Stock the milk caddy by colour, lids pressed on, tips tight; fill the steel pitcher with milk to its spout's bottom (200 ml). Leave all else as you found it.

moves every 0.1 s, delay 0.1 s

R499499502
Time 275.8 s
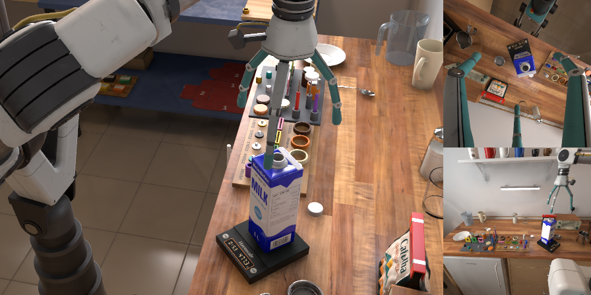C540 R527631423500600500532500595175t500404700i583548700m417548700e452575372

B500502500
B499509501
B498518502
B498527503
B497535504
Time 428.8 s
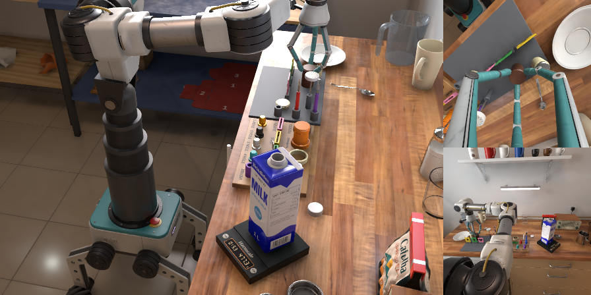C540 R568698584501600500598499520033t500478698i520512699m479512699e516627508

R499500501t500508498i488493496m513494496
R499499501t500499500i500500501m500500501
Ri501500500m499500500e500498501
R499498501t500499500i501501500m498501500
R499495501t500498500i501501500
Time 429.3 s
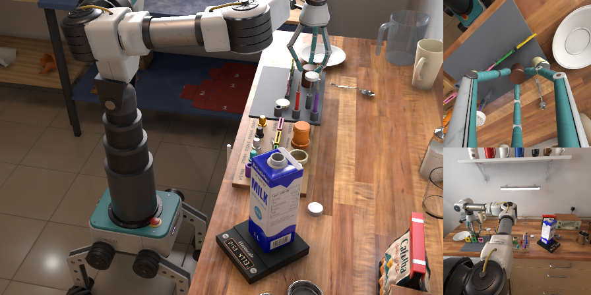C540 R568698584501600499598499520038t500476698i522513700m477513699e516627508

R499490501t500497500i502501500m497501500
R500486501t500496500i503501500m497502500
R501485501500500501500i504502500m498501500
R501489501t500497501
hold
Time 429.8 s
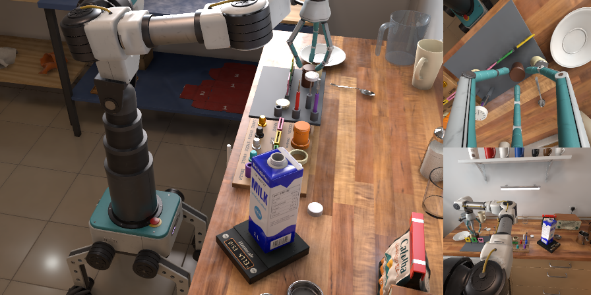C540 R569694584500600500598500520046t500472699i526515700m474515699e516625509

hold
Rt500499500
hold
hold
hold
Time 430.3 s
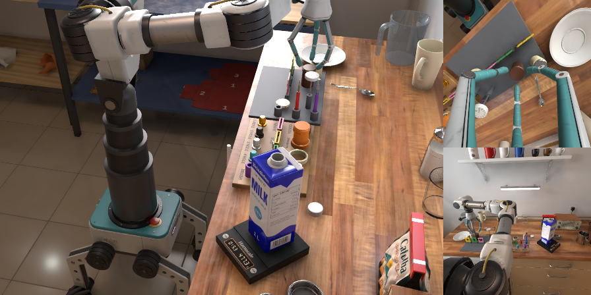C540 R569694584500600500598500520048t500470699i526515700m474515699e516625509

Rt500503500i497498500m502499500
Rt500505500i495497500m504498500
hold
Rt500505500i495497500m504498500
Rt500505500i495497500m504498500
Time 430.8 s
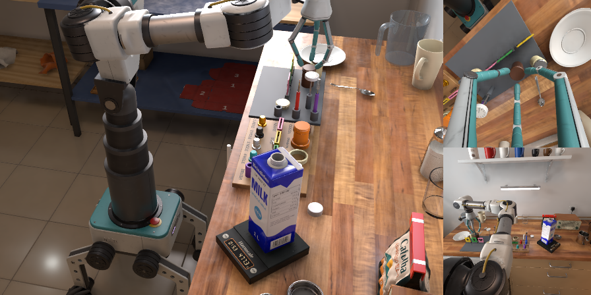C540 R569694584500600500598500520037t500475699i521512700m478513699e516625509

Rt500505500i495497500m504498500
Rt500505500i495497500m504498500
Rt500505500i495497500m504498500
Rt500505500i495497500m504498500
Rt500505500i495497500m504498500
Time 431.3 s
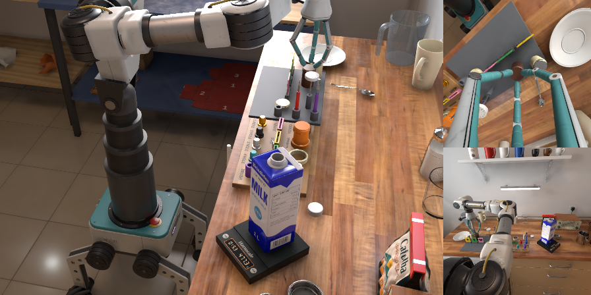C540 R569694584500600500598500520020t500484699i513508700m484510699e516625509

Rt500505500i495497500m504498500
Rt500505500i495497500m503498500
Rt500505500i495497500m503498500
Rt500505500i495497500m503498500
Rt500505500i495497500m503498500
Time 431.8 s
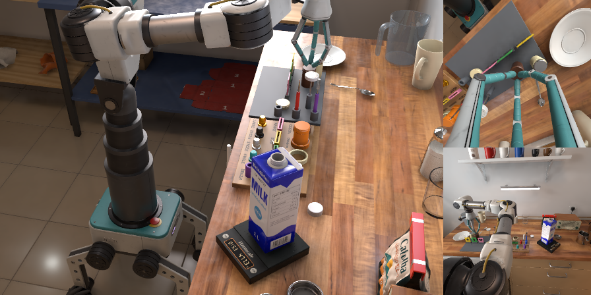C540 R569694584500600500598500520005t500492699i505503700m489507699e516625509

Rt500505500m503498500
Rt500505500m503498500
R499501501m503498500
R499503501m504498501
R499505501m504498500
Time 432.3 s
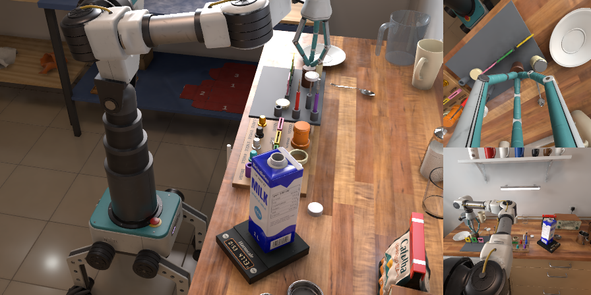C540 R569694584500600500598500520000t500495700i504504701m493504700e516625509

R499506501m505497500
R499507501t500506498i493495497m505497498
R499508501i493495497m506497497
R499511501i493495497
R499513500500500500500t500510496i489492495m510494495
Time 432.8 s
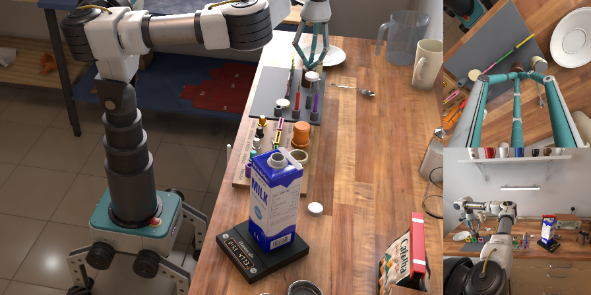C540 R569695584500600500598500520000t500496700i504504700m494504700e516626509

R500515500t500517493i480487490m519489491
R500517500t500523490i472482485m526485486
Ri473482486
R500516500t500521491
hold
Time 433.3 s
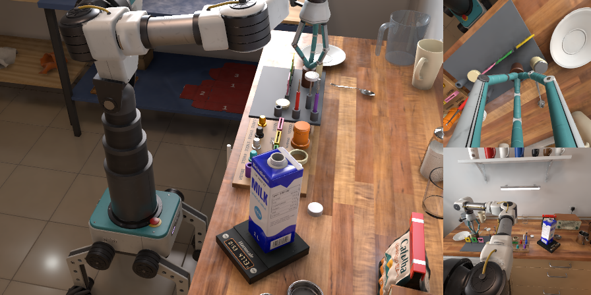C540 R569696584501600501598499520000t500497699i503504699m495503699e516627508

hold
R500510500t500516493i478485489m521488490
R500503500t500496499i498497497m502499497
R500498500t500474501i521510501m480511501e499496499
R499493500t500467501i530515501m473516501e499492501
